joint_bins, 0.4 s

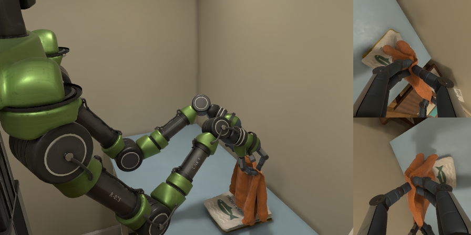R joints -25 29 95 -33 -70 -143, 702 -19 1088, 39 -1 -92, -89 25 -38, 2, tips 0 -9 141, 12 9 145, -12 11 145. L joints 2 29 92 44 -68 136, 738 134 1087, 37 -28 -88, 63 -63 46, 0, tips 0 7 141, 12 -8 144, -12 -8 144. Torso joints 678. Base. Camera 132 -795 1693, 31 86 -39, 94 -35 -3

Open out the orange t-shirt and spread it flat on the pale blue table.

130 154 75 125 163 133 0 128 128 128 128 128 128 128 128 128 134 140 99 132 156 127 1 128 128 128 128 128 128 128 128 128 128 128 128 128
